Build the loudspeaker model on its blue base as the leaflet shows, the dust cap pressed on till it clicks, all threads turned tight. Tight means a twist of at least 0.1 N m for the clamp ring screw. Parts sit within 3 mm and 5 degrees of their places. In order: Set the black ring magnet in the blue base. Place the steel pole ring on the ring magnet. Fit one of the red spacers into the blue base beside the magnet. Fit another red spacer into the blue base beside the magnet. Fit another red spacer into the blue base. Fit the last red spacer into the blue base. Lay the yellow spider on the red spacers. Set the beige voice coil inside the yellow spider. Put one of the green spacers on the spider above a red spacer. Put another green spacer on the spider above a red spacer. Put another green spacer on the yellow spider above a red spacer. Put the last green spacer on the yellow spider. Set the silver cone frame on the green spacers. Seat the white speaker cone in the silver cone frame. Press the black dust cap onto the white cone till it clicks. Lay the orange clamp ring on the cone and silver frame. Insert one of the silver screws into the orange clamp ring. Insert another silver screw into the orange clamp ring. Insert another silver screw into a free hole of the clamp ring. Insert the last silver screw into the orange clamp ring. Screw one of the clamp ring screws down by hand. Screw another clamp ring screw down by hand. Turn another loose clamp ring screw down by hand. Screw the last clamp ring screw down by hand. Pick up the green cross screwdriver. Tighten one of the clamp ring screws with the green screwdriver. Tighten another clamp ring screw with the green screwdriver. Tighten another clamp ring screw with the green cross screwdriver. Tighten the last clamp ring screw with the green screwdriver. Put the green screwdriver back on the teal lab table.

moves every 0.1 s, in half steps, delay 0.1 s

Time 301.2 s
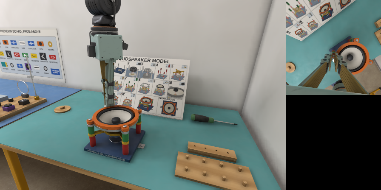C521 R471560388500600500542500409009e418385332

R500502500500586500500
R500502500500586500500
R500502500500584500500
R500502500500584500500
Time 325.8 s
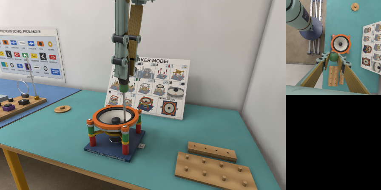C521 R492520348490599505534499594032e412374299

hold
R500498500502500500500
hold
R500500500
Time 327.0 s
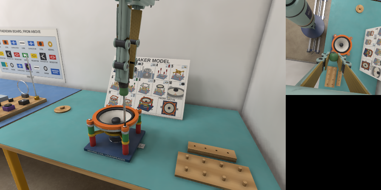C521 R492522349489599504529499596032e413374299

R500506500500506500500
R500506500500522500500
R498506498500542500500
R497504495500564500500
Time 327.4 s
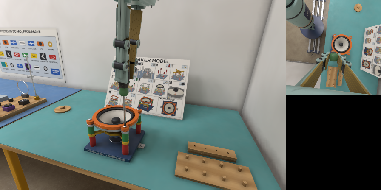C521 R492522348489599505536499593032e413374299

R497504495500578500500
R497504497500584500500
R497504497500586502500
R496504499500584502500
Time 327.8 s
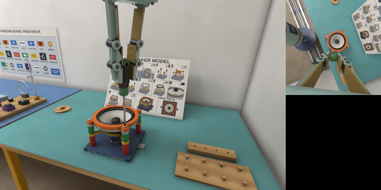C521 R491522348494599510579498562032e409372296

R496504499500580502500
R496504501498576502500
R498504500500576502500
R498504500500574502500
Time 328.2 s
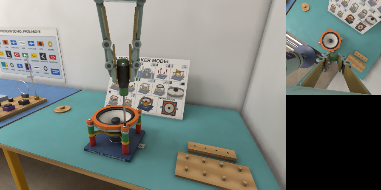C521 R490522348501599512600498507032e403371294

R498504500502572502500
R496504501500572500500
R496504501500570500500
R497504503500568502500
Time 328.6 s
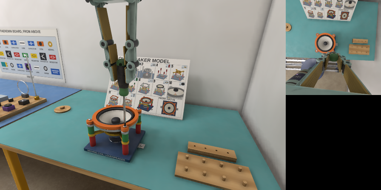C521 R490522348508599510586498449032e399369293

R499504504502568502500
R499504504502570502500
R500504502502570500500
R500504502502568500500
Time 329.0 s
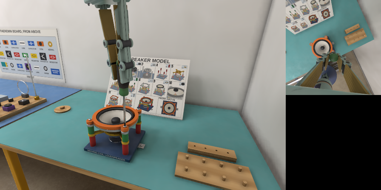C521 R489522348511599504551498414032e398369295

R499504504502568500500
R499504504502570500500
R499504504502574500500
R502504502502574500500
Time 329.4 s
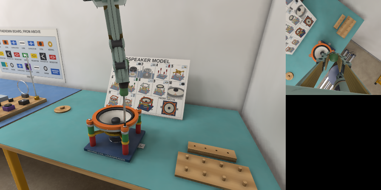C521 R489522349512599499503498400032e399370297

R503504503502574500500
R503504503502576500500
R502504502502578498500
R503504503500578498500
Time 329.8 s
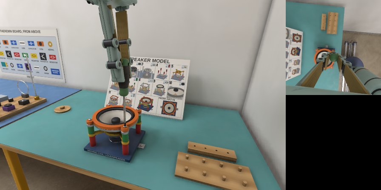C521 R489522350510599494457499410032e401371300

R503504503500582500500
R503504503500578500500
R502504500502550498500
hold
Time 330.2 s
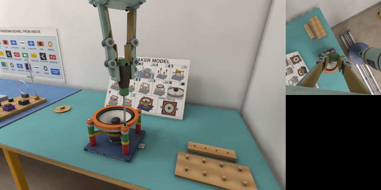C521 R490522350504599489413498451032e406373303

hold
hold
R502504500500540500500
R504504501500568500500
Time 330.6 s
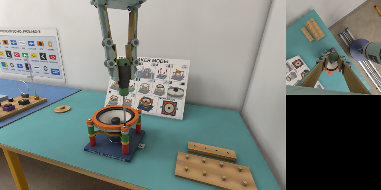C521 R490522350505599490412499452032e405373303

R504504501500552500500
R502504500500522500490
hold
hold
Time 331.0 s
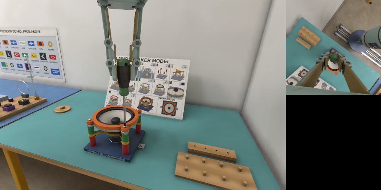C521 R490523351501599489402499482033e408374304

hold
hold
hold
R500502500500494500500
R500502500500488500500
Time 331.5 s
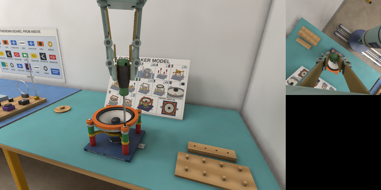C521 R490523351501599489402499482033e408373304

R500494500
R500486500500490500500
R498482500500464500500
R496486499500436500500
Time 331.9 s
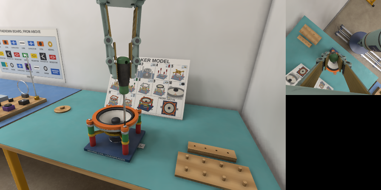C521 R490521350502599489404499472033e407373304

R494492499500422500500
R492496498500420498500
R492498498500422498500
R488498499500424500500
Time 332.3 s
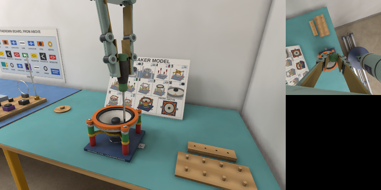C521 R489519350509599492440500420033e400371300

R485498501500424502500
R484500501500424502500
R481500502500424500500
R479498502502426500500
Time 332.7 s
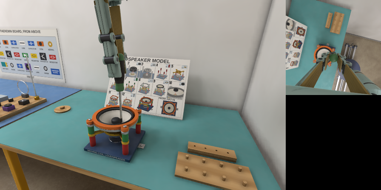C521 R485519350512599498494499400033e395369296

R479498504502428500500
R479500502500428502500
R481500504500430502500
R480500506500430500500
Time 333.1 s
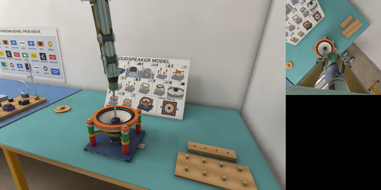C521 R481519351511599504546499411033e391368293

R478500506500430500500
R476500505500430500500
R476498505500430502500
R478498506500428502500
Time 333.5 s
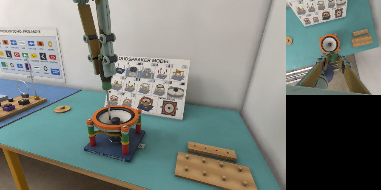C521 R476519352508599509584498447033e389367291

R478500506500428502500
R478500508502426502500
R478500510502424502500
R478500510500422502500
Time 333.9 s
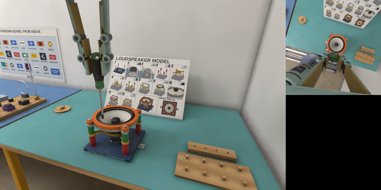C521 R472519354502599512600499492033e389367291

R478500510500422500500
R480498508500420500500
R482500508500420502500
R483500511500418502500
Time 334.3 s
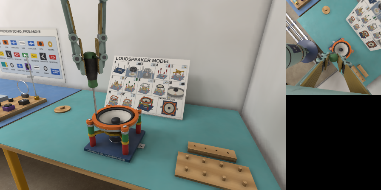C521 R466519356495599510583499556033e391368293

R483500511500420502500
R486500509500420502500
R488500508500420500500
R491500506502418500500
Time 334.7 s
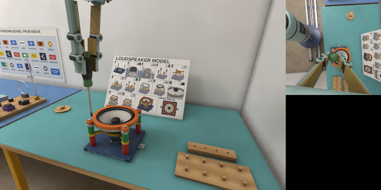C521 R464519357490599505543500590033e393368295

R492500507502420500500
R499504506500420502500
R499506504500420502500
R499508504500434500500
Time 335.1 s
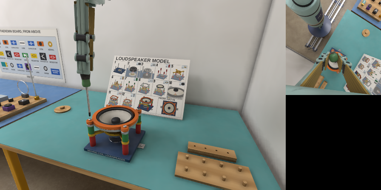C521 R463520359489599499483499599033e395369298

R500504502500466500500
hold
hold
hold
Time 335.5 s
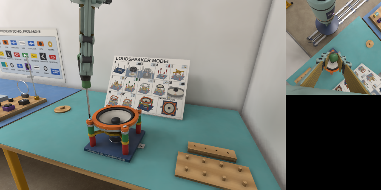C521 R462521359489599496462499592033e396370301

R500502500
R498506500
R498510500
R500512500500498498500
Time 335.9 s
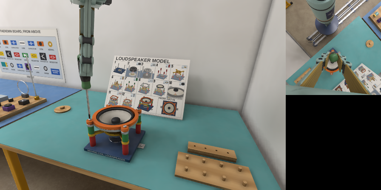C521 R462522359489599496462499592033e397370301

R500508500
R500508500500500500500
hold
R500508500500502500500
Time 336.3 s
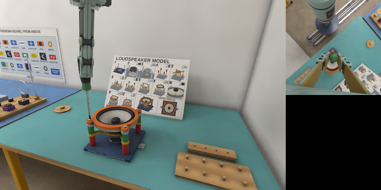C521 R462522359489599496461499592033e397370301

R498508500500516500500
R498508498500534500500
R501508496500556500500
R501508496500572500500
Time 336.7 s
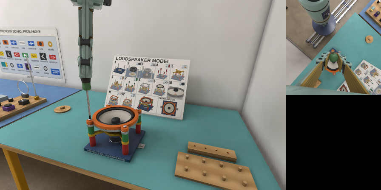C521 R462522359489599498478499598033e397370301

R500508498500578500500
R498508498498580500500
R497508497500580500500
R497508495500580500500
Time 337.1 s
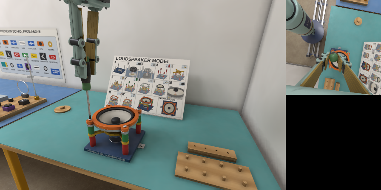C521 R462522358490599506542499591033e394369296

R497508497500580500500
R496508499498580500500
R496508499500580500500
R498508500500580502500
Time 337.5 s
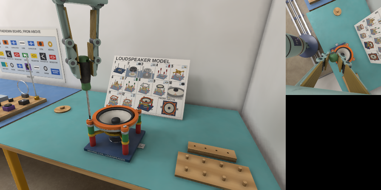C521 R462522357495599510586499551033e389367293

R496508499500578502500
R496506501500576500500
R496504501500574500500
R498504502500570502500
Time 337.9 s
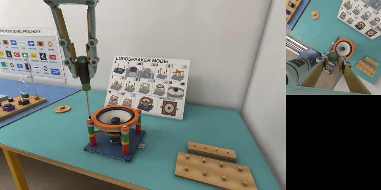C521 R461522357501599511600498504033e386367291

R498504502500568502500
R498504502502566502500
R496504501502566500500
R498504502502566500500
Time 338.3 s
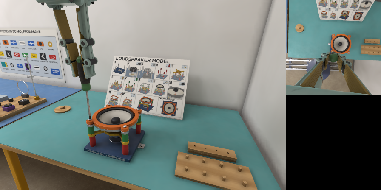C521 R460522357506599509589499455033e383366290

R498504502502566500500
R500504502502566502500
R499504504502566502500
R497504503500568500500
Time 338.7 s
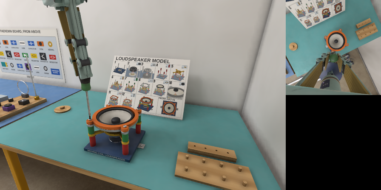C521 R460522358510599506557499418033e382366290

R497504503500568500500
R500504502502570500500
R502504502502570500500
R499504504502572500500
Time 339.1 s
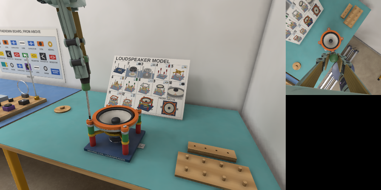C521 R460523358512599500509499400033e383367293

R501504504502574500500
R501504504502572500500
R502504502502550500500
hold
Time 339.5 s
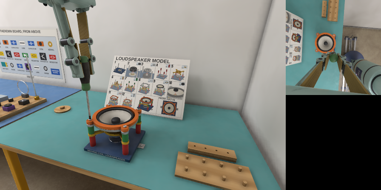C521 R460523359510599494456498410033e386367297

R500504500502504498500
hold
hold
R502504502502520500500
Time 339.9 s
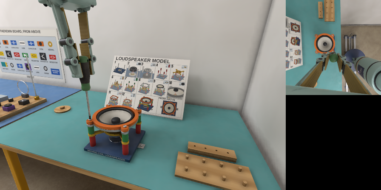C521 R460523359510599494454499411033e386367297

R502504502502540500500
R502504502500546500500
R500504502500542498500
R500504500502528498500
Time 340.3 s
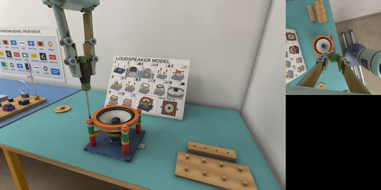C521 R460523360508599491430499429033e388368299

hold
hold
hold
R502504502500534500500
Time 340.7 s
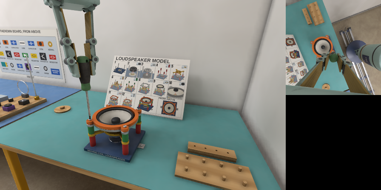C521 R460523359507599491427499432033e388368299

R503504503500564500500
R503504503500550500500
hold
hold
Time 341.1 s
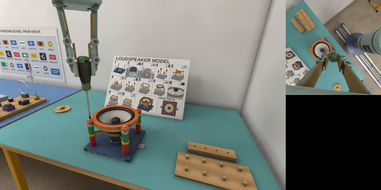C521 R461523360503599489409499458033e391369301

hold
R502504502500536500500
R503504503500564500500
R504504501500550500500
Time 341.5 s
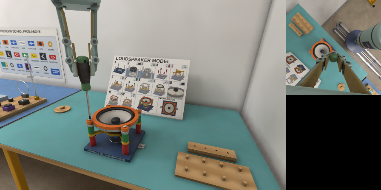C521 R461523360502599489403499474033e391369301

hold
hold
hold
R502504500500536500500
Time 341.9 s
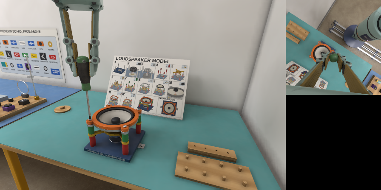C521 R461523360500599489401499488033e392369302

R504504501500564500500
R504504501500550500500
hold
R498504500500506498500
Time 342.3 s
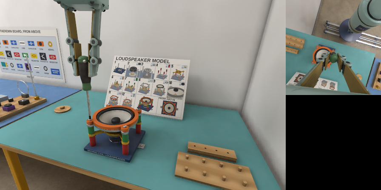C521 R461523360497599489402499518032e394370303

hold
hold
R502504500500538500504
R504504499500568500500
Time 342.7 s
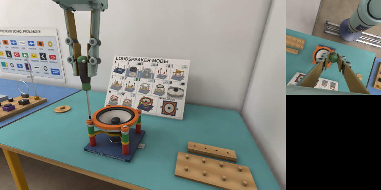C521 R461523360497599489402499520032e394370303

R504504499500554500500
hold
hold
hold
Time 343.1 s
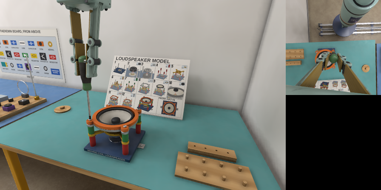C521 R462523360494599491412499547033e396370303

hold
hold
R498502500500496500500
R498502500500490500500
R498494500500490500500
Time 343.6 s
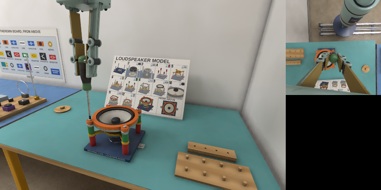C521 R462523360495599490410500545032e395370303

R500486500500490502500
R500482500500464502500
R498486502500434502500
R498492502500418500500
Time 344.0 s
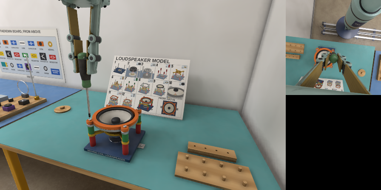C521 R462520360496599490403499526032e394370302

R500496502500416498500
R503498503500416498500
R509500504500418500500
R513500505500418500500
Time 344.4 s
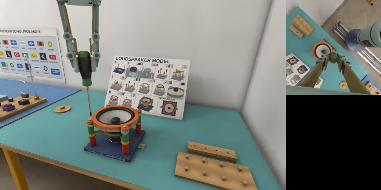C521 R462519360504599489407500464032e390369301

R515500507500420500500
R517498508500422500500
R521500508500424500500
R525500509502424500500
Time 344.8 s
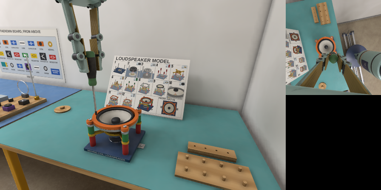C521 R465520362508599493444499417032e389368300

R527500510502426498500
R527498510502428498500
R526498512500430498500
R529500510500430498500
